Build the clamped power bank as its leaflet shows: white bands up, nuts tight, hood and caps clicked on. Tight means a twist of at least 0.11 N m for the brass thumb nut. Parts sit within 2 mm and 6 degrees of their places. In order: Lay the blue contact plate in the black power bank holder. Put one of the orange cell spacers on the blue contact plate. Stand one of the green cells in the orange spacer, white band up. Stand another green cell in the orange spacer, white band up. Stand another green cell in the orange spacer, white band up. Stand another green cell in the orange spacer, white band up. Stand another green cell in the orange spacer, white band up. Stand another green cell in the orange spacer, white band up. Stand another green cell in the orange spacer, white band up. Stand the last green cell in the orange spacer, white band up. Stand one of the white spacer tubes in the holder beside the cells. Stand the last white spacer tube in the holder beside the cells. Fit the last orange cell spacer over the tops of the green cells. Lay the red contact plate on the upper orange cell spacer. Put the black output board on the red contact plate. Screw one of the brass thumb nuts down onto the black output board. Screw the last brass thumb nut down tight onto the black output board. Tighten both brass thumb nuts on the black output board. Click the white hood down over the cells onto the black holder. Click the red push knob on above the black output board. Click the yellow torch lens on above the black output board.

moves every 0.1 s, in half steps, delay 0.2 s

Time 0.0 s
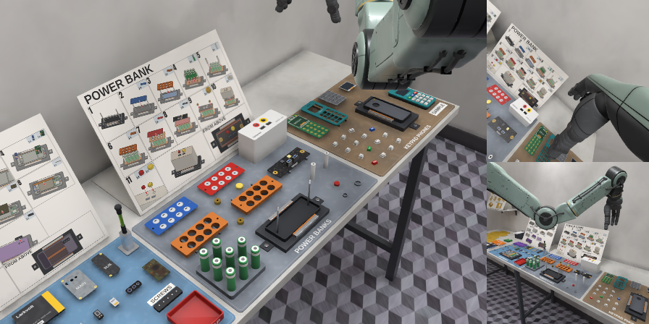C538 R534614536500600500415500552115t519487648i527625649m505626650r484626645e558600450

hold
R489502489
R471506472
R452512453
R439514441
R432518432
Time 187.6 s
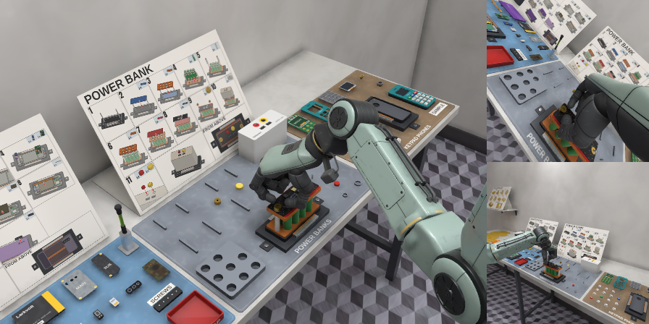C538 R514682448500600500407500537008t522537629i524574630m508553590r487548580e578638363

R481500479
R473502484t502502499
R487504489
R525504491t502503498
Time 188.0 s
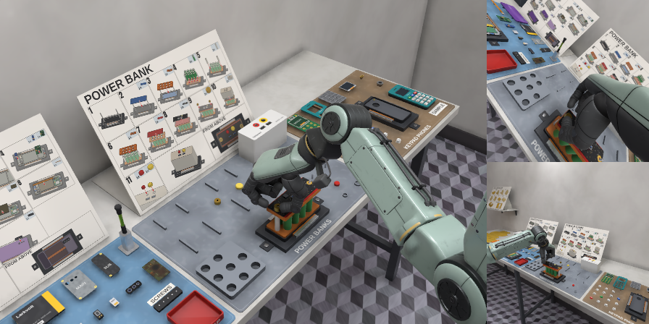C538 R511682444500600500407500537011t521534630i524576630m508553590r487548580e578638361

R544500496t500501499
R534498508
R519498517t499499500
R515502521
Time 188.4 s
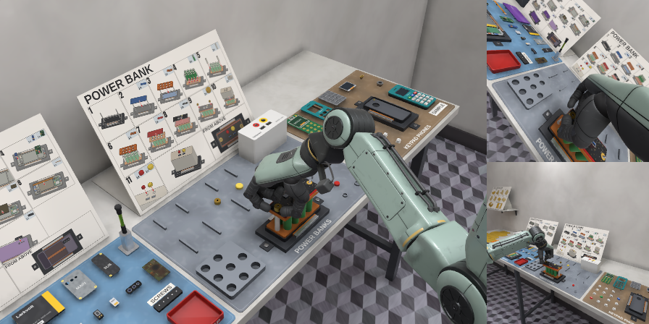C538 R515683443500600500407500537008t523537628i524577630m508553590r487548580e580638359

R517502519i500496499
R525502513i500495499
R524502507
Ri500495499
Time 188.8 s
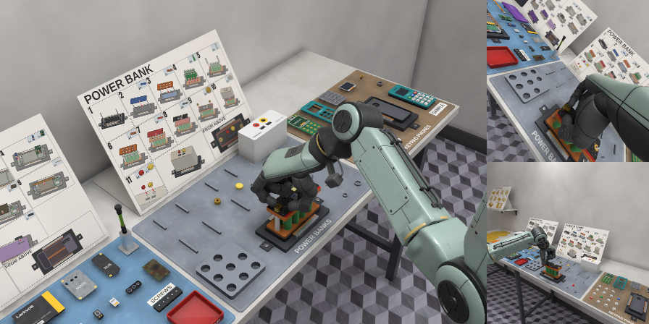C538 R518682447500600500407500537011t522536628i523579631m508553590r487548580e579638361

Ri500498500
Ri500501500
hold
Ri500502500
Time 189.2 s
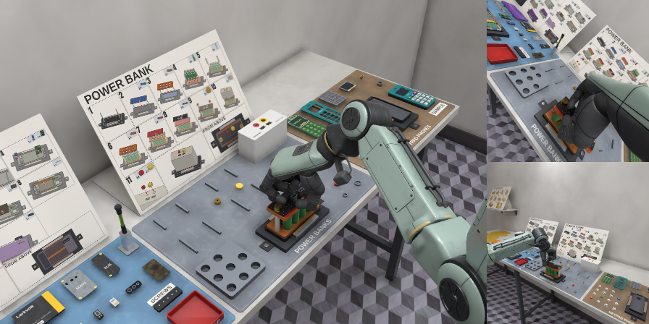C538 R521682447500600500407500537008t522536628i524574630m508553590r487548580e579638360

Ri499503501
R500498500
R500492500t500498500
R498480502i500501500
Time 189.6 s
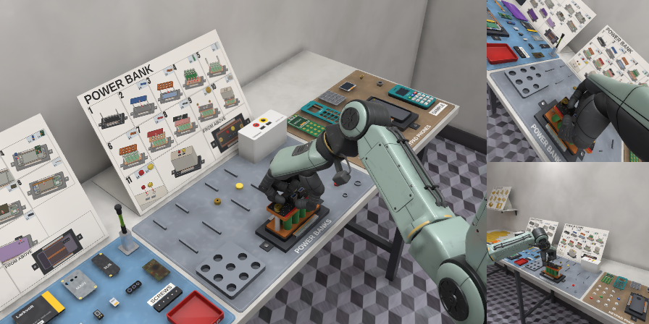C538 R521682447500600500407500537009t522536628i523577631m508553590r487548580e579638361

R492472506
R471480518
R448496533
R427510544
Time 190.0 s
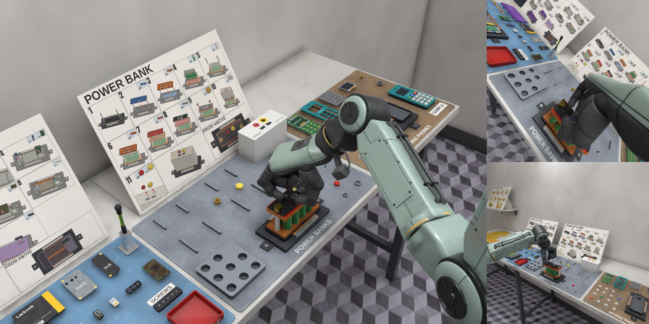C538 R519678448500600500407500537012t522534628i523578631m508553590r487548580e578638364

R417516552
R413518553
R415518553
R417522554
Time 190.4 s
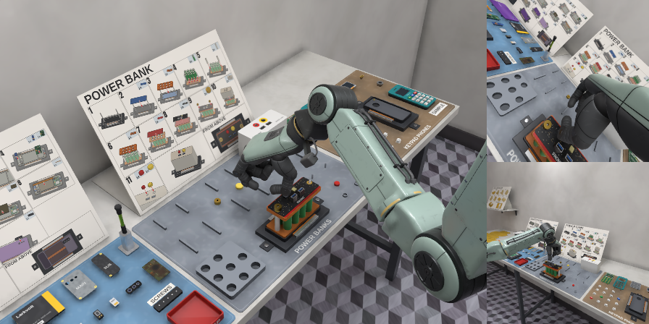C538 R503680458501600499407501537012t522534628i523578631m508553590r487548580e569635378

R419526550
R436538539
R456548528
R477544515
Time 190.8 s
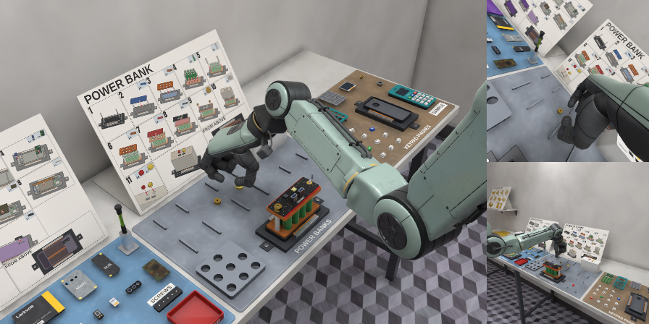C538 R485686469501600499407501537012t522534628i523578631m508553590r487548580e559629392

R494532506
R500518500
hold
hold
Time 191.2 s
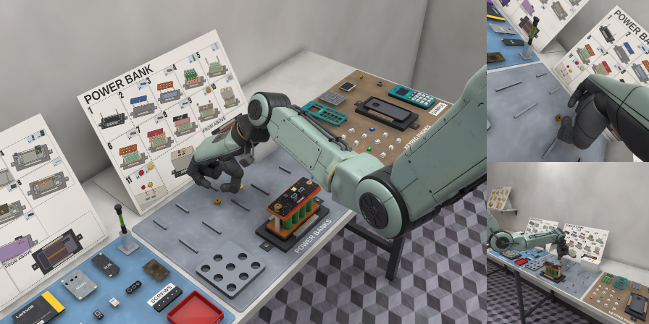C538 R480695472500600499407501537012t522534628i523578631m508553590r487548580e556628394

R502520498
R502538498
R502540498
R500530500
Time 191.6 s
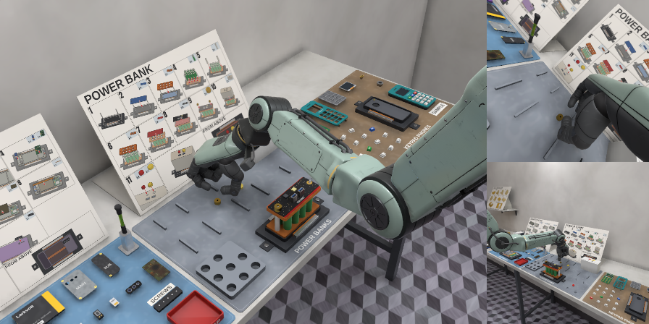C538 R481698472500600500407500537012t522534628i523578631m508553590r487548580e556628394

R500522500
R500514500
R500508500
hold
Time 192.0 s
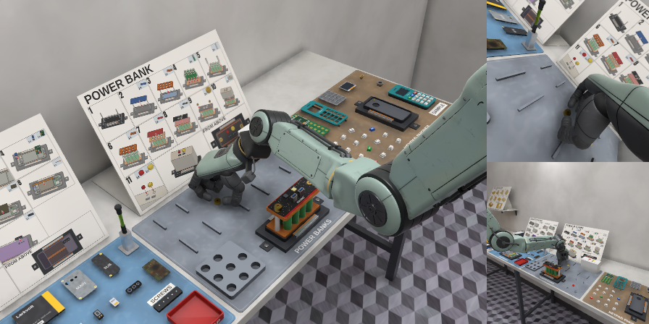C538 R481704472500600500407500537012t522534628i523578631m508553590r487548580e556627395

hold
Rt500501500i500498500
Rt500504500i500495500
hold
Rt500504500i501495500
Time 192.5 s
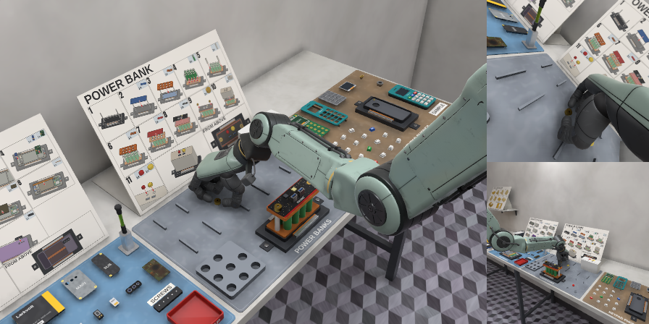C538 R480705472500600500407500537010t522535628i524576630m508553590r487548580e556627395

Ri501495500
hold
Rt500497500i500501500
Rt500500499i500499499m500500499r500500499
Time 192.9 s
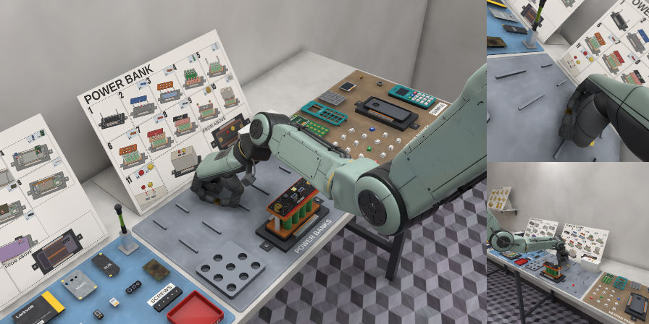C538 R481705472500600500407500537004t522539628i525571630m508553590r487548580e556627395

R500500500t500502499i500498499m500499496r500500496
R500492500i500497499
R502482500t500503499i500497499m500500496r500500496
R514472499500496500500i500497499m500500496r500500497
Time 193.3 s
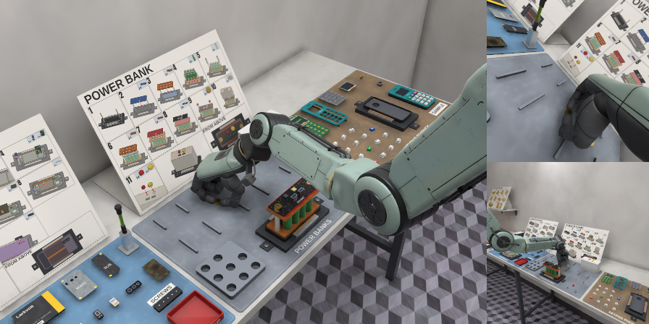C538 R481704472500600500407500537003t522539628i524570630m508552586r487548577e556627395

R530466496500492500500m500500496r500500497
R556462493500486500500m500500496r500500497
R577460490500482500500i500497499m500500496r500501497
R585458491498480500500r500501497
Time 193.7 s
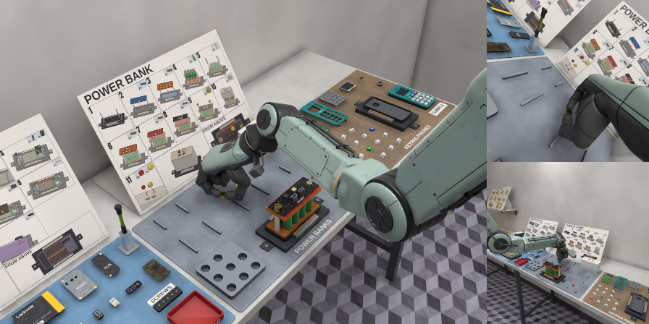C538 R488697471500600501405500531003t522539628i524569630m508552582r487548573e561630392

R589458491498478500500t501503499m500501498
R589456491498478498500r500501498
R589456489498478498500
R589456491498478498500
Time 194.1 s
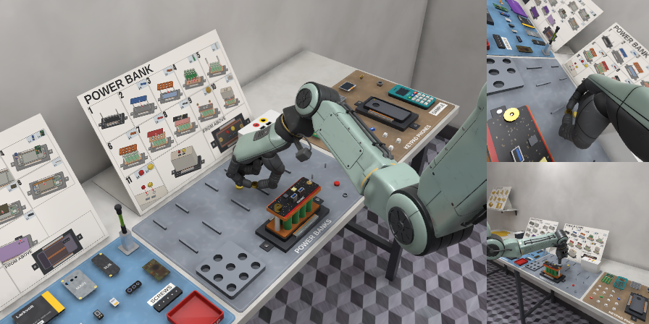C538 R507687469499600501401499516003t523539628i524569630m508553578r487550570e569632388

R589458491498478498500
R579464490496480498500
R567474492496482498500
R544494496498488498500
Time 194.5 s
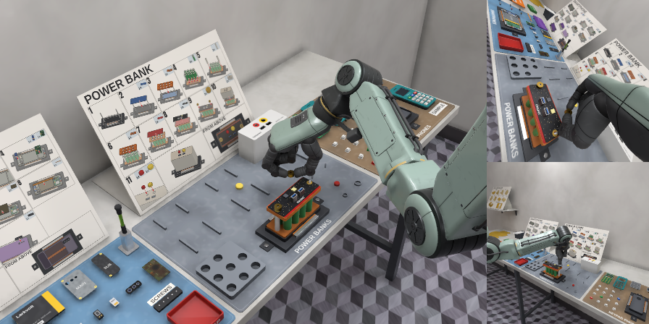C538 R527677466499600501400499498003t523539628i524569630m508553578r487550569e574633388

R522510499498494498500
R508512498
hold
R500500500
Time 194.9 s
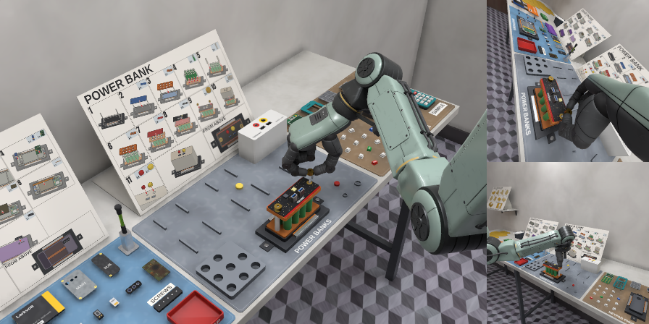C538 R532678466499600500400499494003t523539628i524569630m508553578r487550569e576633389

hold
hold
R500502500500500502500
R500504500502500506500
R500506500502500506500
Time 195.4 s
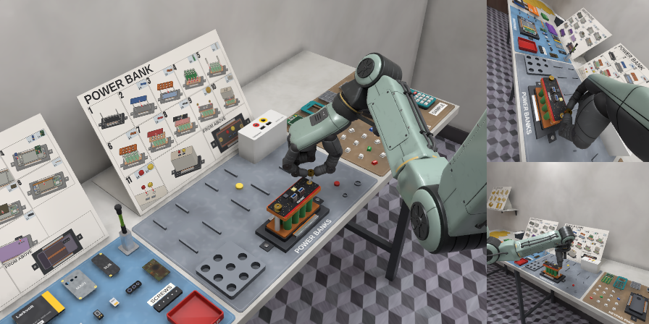C538 R532678466499600500400499494003t523539628i524569630m508553578r487550569e576633389

R500506500502500506500
R500506500502500506500
R500506500500500506500
R500506500500500506500
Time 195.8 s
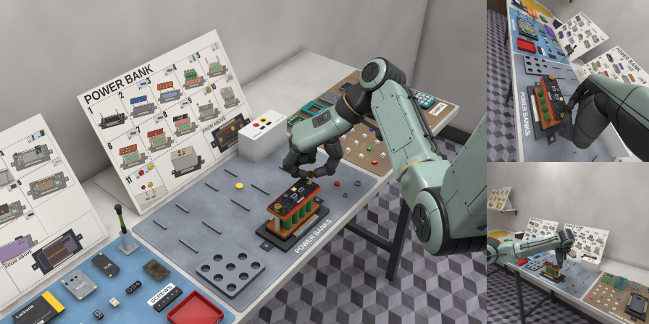C538 R532680466494600501400494494003t523539628i524569630m508553578r487550569e576633388

R500508500
R500510500t500503500i501496499m500500499r500501500
R500508500
R500508500
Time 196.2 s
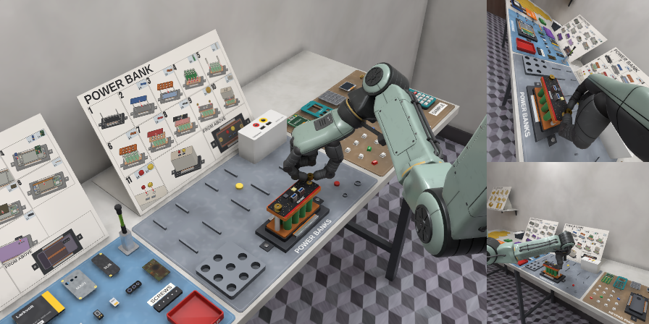C538 R532682466492600501401492494003t523539628i524569630m508553578r487550569e577633387

R500508500
hold
hold
R502500500500516498500
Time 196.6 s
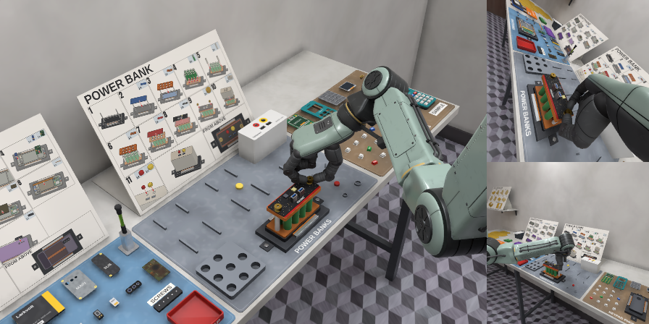C538 R532683466492600501401492494003t522539629i525569631m508553577r487551569e577633387

R502500500498532494500
R502500498498538494500
R502500500498538494500
R502500500496538494500
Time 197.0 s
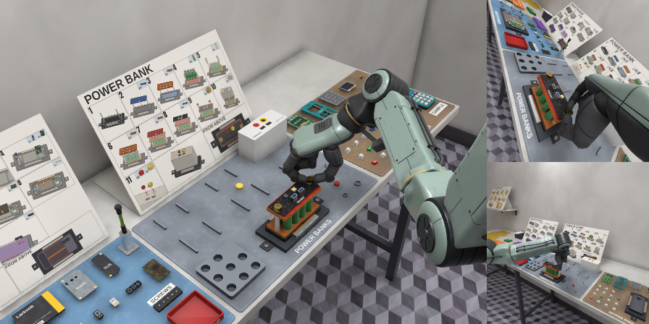C538 R532683466495600501401495514003t522539629i525569631m508553577r487551569e577635382

R502500500498534494500t500502499i500497498
R502500500500520496500t500501500i500499500
R502498500500508498500t500499500i500501500
hold
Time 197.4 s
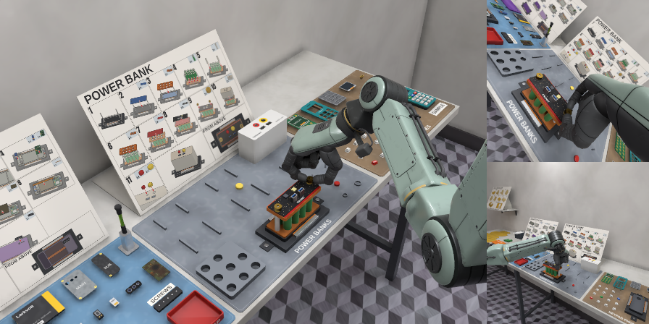C538 R532683466500600500407500536003t522539629i524569631m508553577r487551569e577636376

R500498498t500499500i500501500
R503498488t500499500
R505498482t500497500i500503500
R509498490t500497500i500503499
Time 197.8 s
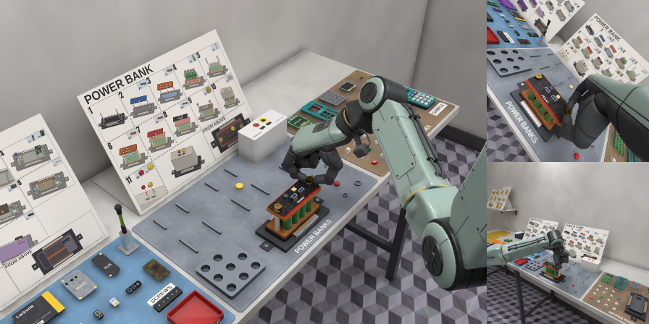C538 R533683465500600500407500537005t522538629i524572632m508553577r487551569e577636375

R514500505t500498500
R517500515i500500498
R519500519
R523500517i500495498
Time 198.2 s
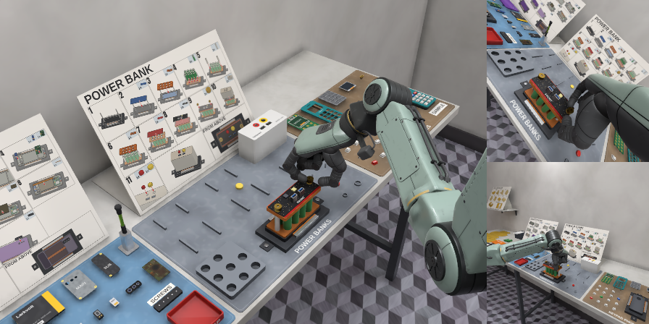C538 R535682466500600500407500537012t522536629i524580632m508553577r487551569e578636375

R521500513
R491500510i501493498
R462500508i501495498
R460498498i501497499
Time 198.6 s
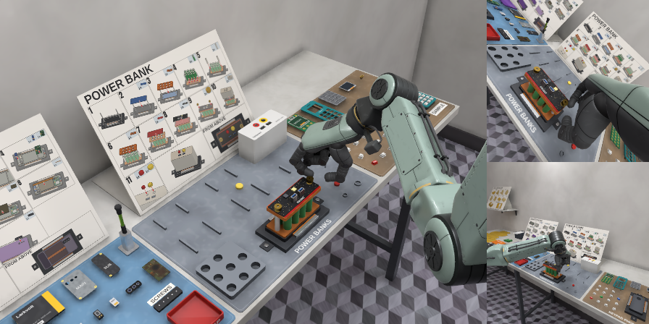C538 R537683468500600500407500537010t522535629i524575630m508553577r487551569e578636377

R477500487t500501500i499502501m500499504r500499503
R485500481i499504501m500500507r500499506
R483498479m500500507r500499506
R477500483t503502499m500500504r500499504
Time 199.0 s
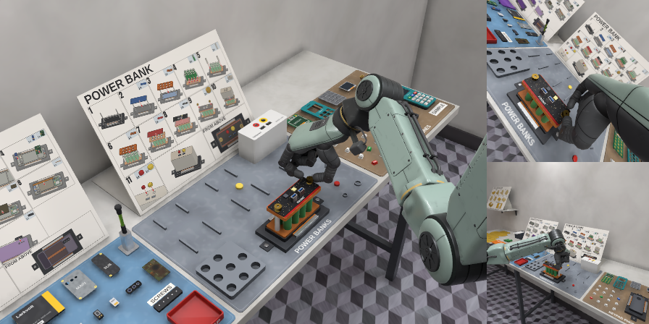C538 R531682466500600500407500537010t520535630i524575630m508552583r487550573e577636376

R475502489
R501504490
R538502492t500503498
R544500502t499501499m500500502r500500501
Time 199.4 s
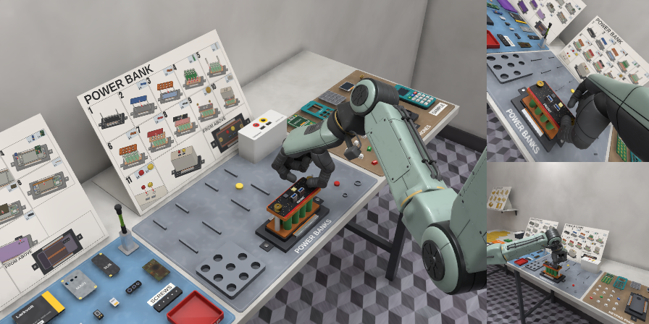C538 R528682463500600500407500537009t523536629i524576630m508552585r487549576e577636374

R527498514t499500500m500500503r500499503
R515500519m500500503
R515502519
R521502517i500495499
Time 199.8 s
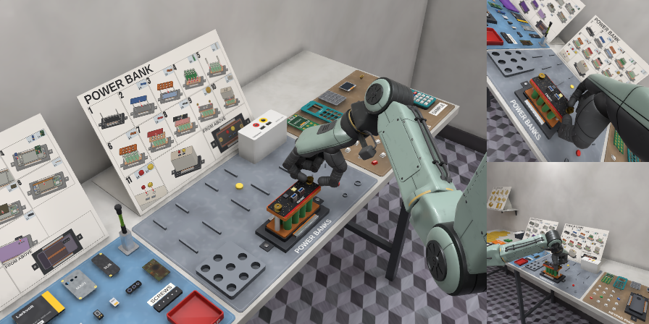C538 R535682466500600500407500537010t522537628i523580631m508552588r487548579e578636375

R521500513
R493500510i501494499
R462500508
R460498500i500499499
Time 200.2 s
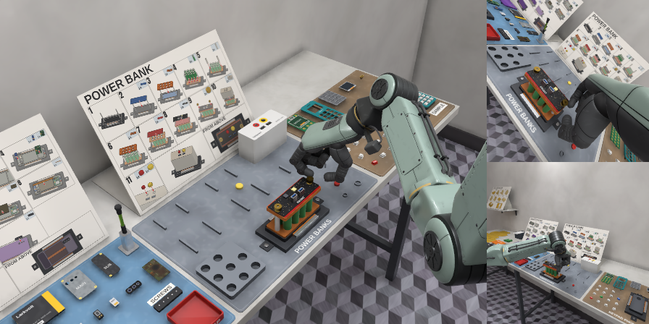C538 R537683468500600500407500537008t522537628i524575630m508552588r487548579e578636377

R475500487i500501500
R485500479i500502500m500500501r500500501
R483500477t502501500i500502501
R475502483
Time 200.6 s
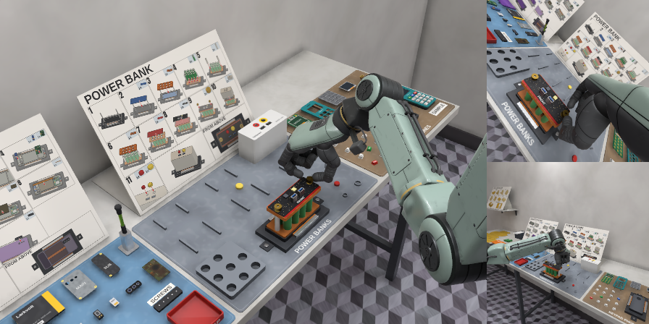C538 R531682467500600500407500537009t520535629i524575630m508552589r487548579e577636376

R475502487t503502499
R501504488
R536502492t501503499
R544500502t500501500
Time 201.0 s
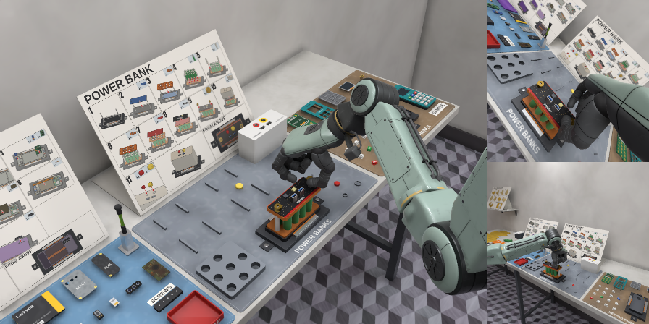C538 R528682463500600500407500537009t523536629i524576631m508552589r487548580e577636373

R527498514t499500500
R515500519t499499500
R515502521
R521502517i500496498
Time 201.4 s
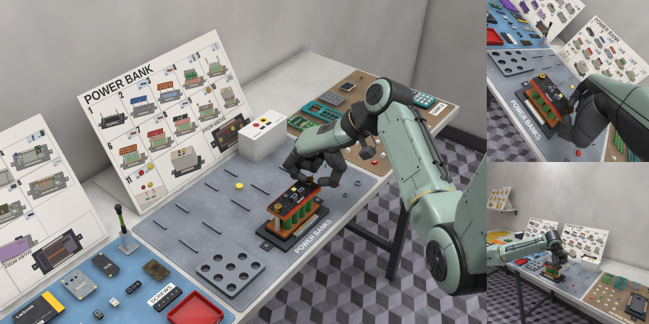C538 R535682465499600500407499537010t523537629i524580632m508552589r487548580e578636374

R521500513i500495498
R493500512i500494498
R462500508
R460500498i500499500
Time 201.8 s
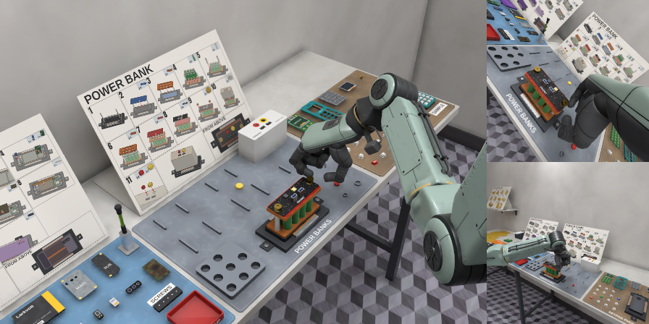C538 R537683468500600500407500537009t522536629i524575630m508552589r487548580e578636378

R477500487i500502500
R485500479
R483498479
R477500483t502502499
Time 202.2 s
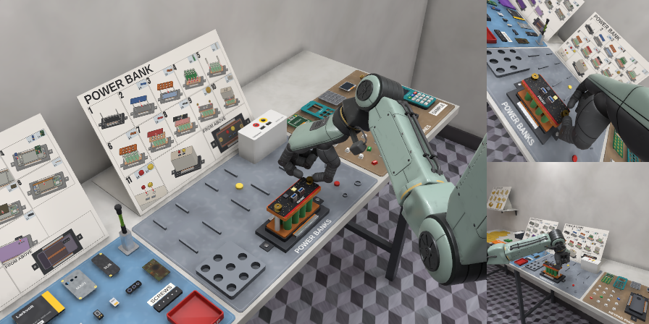C538 R531682466500600500407500537010t521535629i524576630m508552589r487548580e577636376

R475502487
R501504488t502504498
R536502492
R544500502t500501500
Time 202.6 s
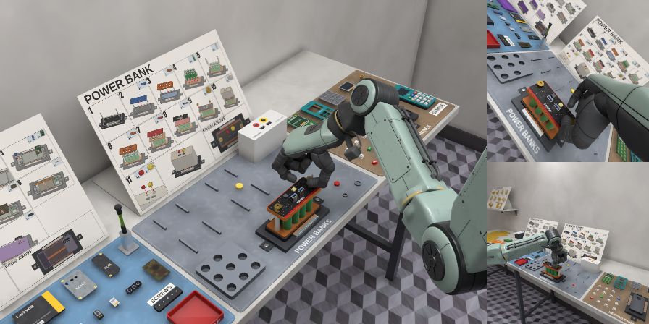C538 R529683463500600500407500537009t523537628i524576630m508552589r487548580e577636373

R527498514t499499500
R515500519
R515502521
R521502517i500496499
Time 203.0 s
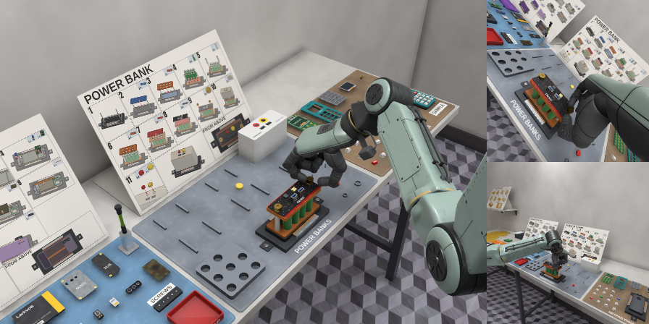C538 R535682465500600500407499537010t522537628i524579631m508552589r487548580e578636374

R525500511i500495499
R518500505
Ri500496500
Ri500500501
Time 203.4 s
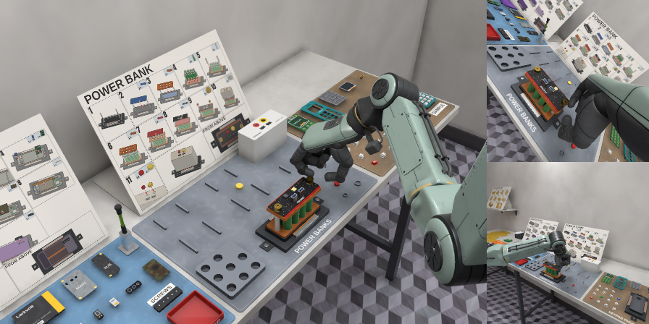C538 R539682468500600500407500537008t522536628i524575630m508552589r487548580e578636377

R498500500i500501500
R496500502i500502500
R476500505
R456500508
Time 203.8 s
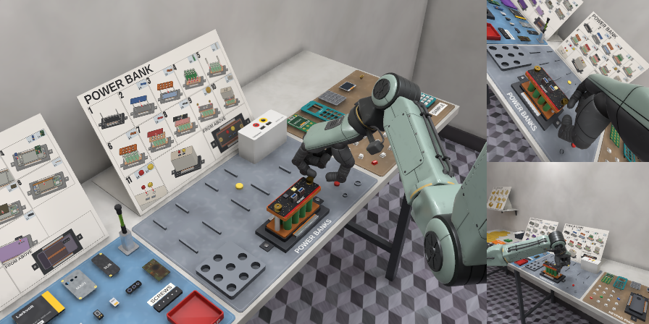C538 R539682468500600500407500537008t522537628i524575630m508552589r487548580e578636377

R462500500
R479500487
R485500479
R481502477t502501500
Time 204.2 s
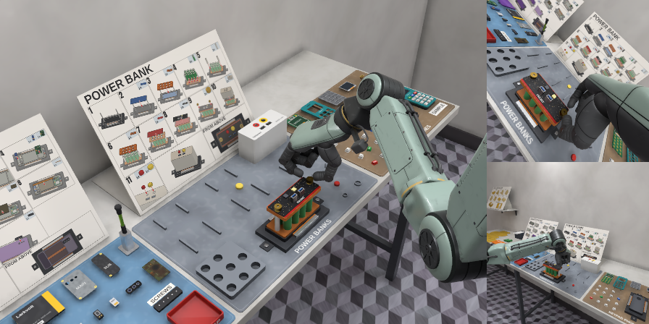C538 R532682468501600500407501537009t520536629i524576631m508552589r487548580e577636377

R475502483t503501500
R475504487t503502499
R503504488t503504498
R538502492t501503499
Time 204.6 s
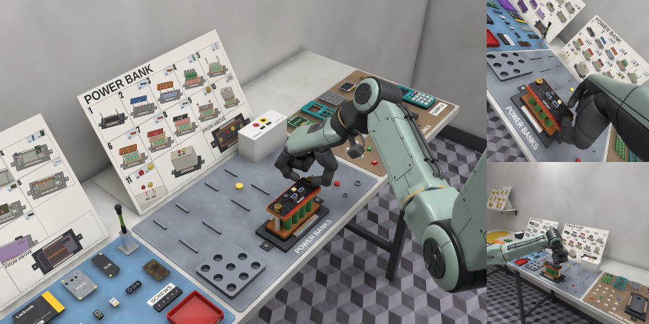C538 R528682464500600500407500537010t523536629i524576631m508552589r487548580e576636374

R542500502t500501500
R527500514t499500500
R515500519
R515502519t499499500i500497499
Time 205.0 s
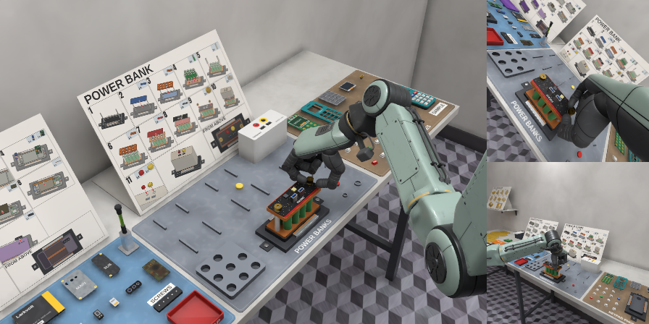C538 R534682464499600500407499537009t523537629i523579631m508552589r487548580e578636374

R521502517i500496498
R521500513i500495498
R493498510i501495498
R462498508i501496499
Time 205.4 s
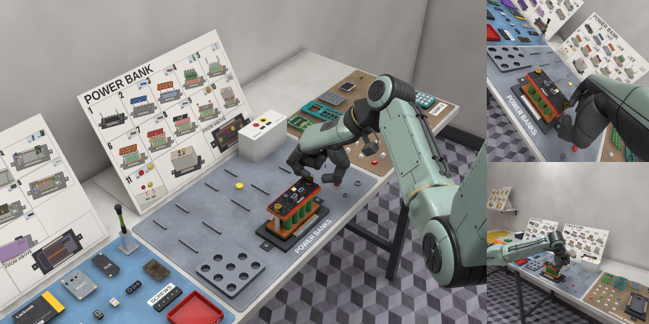C538 R538683468500600500407500537009t522536629i524576630m508552589r487548580e578636377

R460500500i500500501
R475502487
R485500479
R483498477i500501500
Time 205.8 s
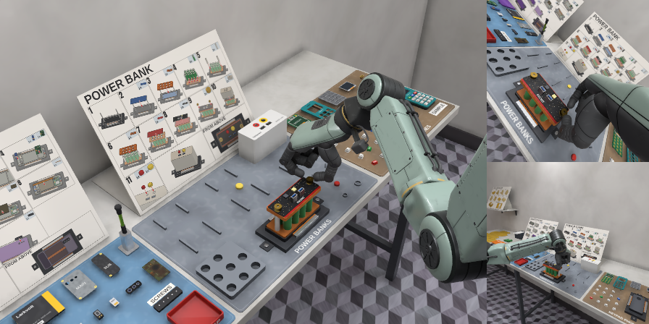C538 R531683467501600500407501537010t520535629i524575631m508552589r487548580e577636377

R477502483
R475504487t503503499
R501504488
R536502492t501503499
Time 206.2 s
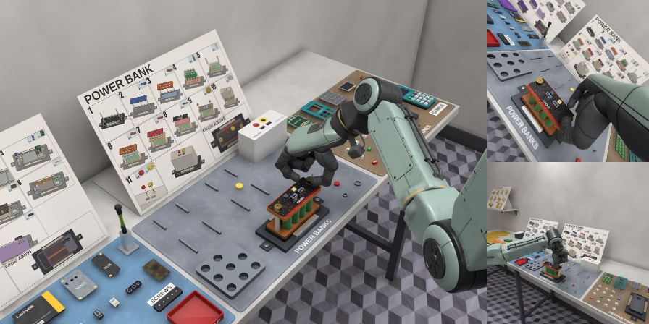C538 R528682464500600500407500537010t522535629i524576631m508552589r487548580e577636374

R544500502t499500500
R527498514
R515500519
R515502521i500497499
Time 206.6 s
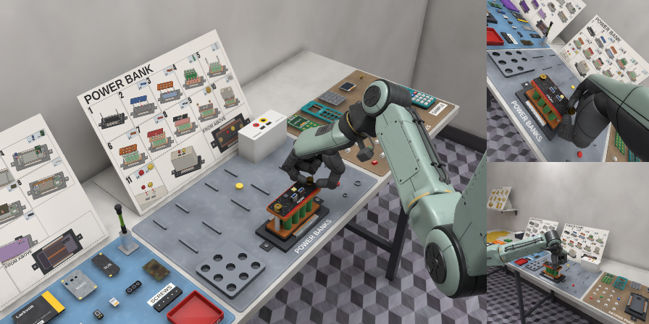C538 R534682464499600500407499537010t522537629i524579632m508552589r487548580e578636374

R521502517i500496499
R521500513i500495498
R493500510i500495498
R462500508i500496499
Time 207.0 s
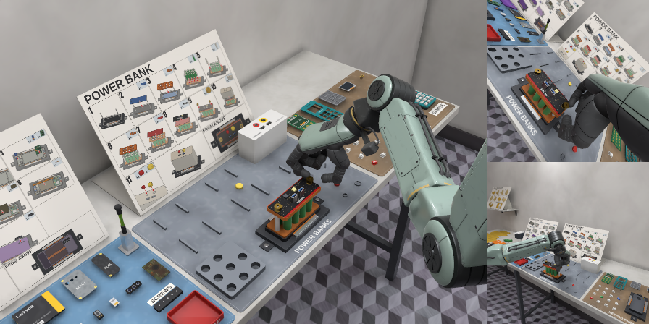C538 R538683468500600500407500537009t522537629i523577631m508552589r487548580e578636377

R460500498i500499500
R477500487i500501501
R485500481
R483498479i500502500
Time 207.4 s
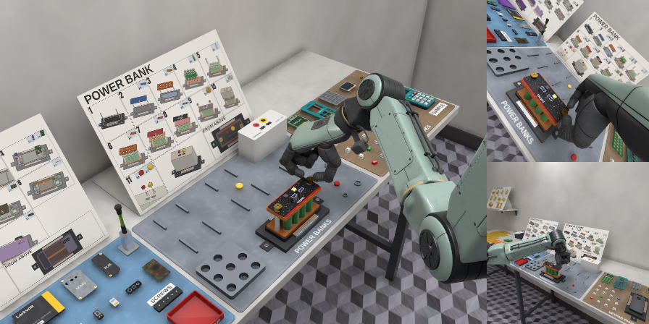C538 R531683468501600500407501537009t521535629i524574630m508552589r487548580e577636377

R477500481t503502499
R473504484t504502499
R499504486t504504498
R536502492t502504498
